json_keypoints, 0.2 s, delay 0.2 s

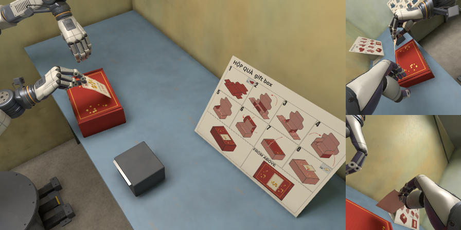R 633 5 992, 88 13 -46, 45 13 88, 0, tips 15 45 123, 23 53 126, 5 54 125, -10 43 56, -22 42 51. L 606 207 952, 0 0 -100, -40 92 0, 36, tips 15 -21 124, 21 -72 125, 4 -72 125, -13 -73 122, -27 -75 109. Camera 781 -718 1604, 14 64 -76, 98 -22 -1
{"right": {"points": [527.5, -10.5, 1048.1, 628.2, 3.8, 983.6, 637.1, 6.3, 1001.3], "thumb": [14.5, 44.6, 123.3], "index": [23.3, 53.0, 125.7], "middle": [5.0, 54.0, 124.8], "ring": [-9.7, 43.3, 55.7], "little": [-22.0, 41.8, 51.3]}, "left": {"points": [605.6, 206.8, 1071.6, 594.3, 232.7, 951.7, 616.8, 181.3, 951.6], "thumb": [15.1, -21.3, 124.0], "index": [20.8, -72.4, 125.0], "middle": [3.9, -72.4, 124.9], "ring": [-12.6, -73.1, 121.8], "little": [-27.5, -75.0, 109.4]}}

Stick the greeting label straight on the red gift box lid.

{"right": {"points": [521.6, 22.1, 1038.0, 622.1, 36.5, 973.3, 631.4, 39.1, 991.4], "thumb": [20.5, 74.6, 106.3], "index": [18.4, 31.4, 114.2], "middle": [5.0, 35.8, 113.5], "ring": [-9.9, 42.7, 55.9], "little": [-21.5, 41.4, 51.6]}, "left": {"points": [605.6, 206.7, 1071.4, 594.2, 232.7, 951.4, 616.7, 181.2, 951.4], "thumb": [15.2, -21.1, 124.0], "index": [20.8, -72.6, 125.0], "middle": [3.9, -72.5, 124.9], "ring": [-12.6, -72.9, 121.7], "little": [-27.3, -75.6, 109.6]}}
